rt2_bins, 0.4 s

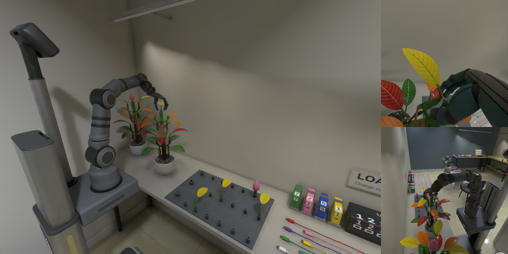R 504 52 441, 0 0 -100, 74 -68 0, 31, tips 12 17 104, 21 61 106, 5 61 105. Base. Camera -262 -802 715, 74 59 -34, 62 -78 -2

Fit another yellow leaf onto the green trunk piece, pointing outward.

0 123 83 143 126 131 159 158 128 128 128 128 128 128 128 128 128 128 128 128
